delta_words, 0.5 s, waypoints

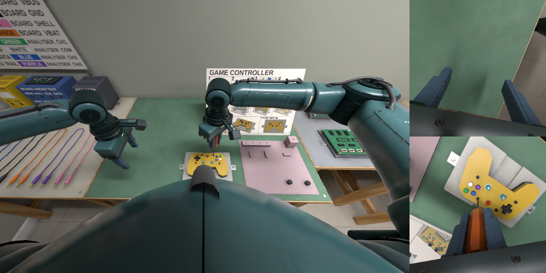R 37 411 296, 1 100 -1, -71 0 -70, 19. L -258 407 243, 0 100 0, -1 0 -100, 74. Base. Head 0 52. Camera 535, 0 78 62, 100 0 0

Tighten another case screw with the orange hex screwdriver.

R down 6 ccw 1 close 19 L right 0 B500500500
